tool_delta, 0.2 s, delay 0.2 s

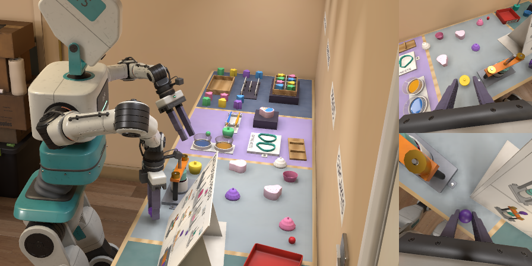R -115 1018 1588, 0 100 0, 34 0 -94, 36. L -14 897 1941, 47 83 -30, -47 -5 -88, 46. Base. Camera 1049, 1 42 91, 100 -4 0

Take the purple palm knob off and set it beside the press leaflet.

R500500500500500500490 L515557519503461507500 B500500500
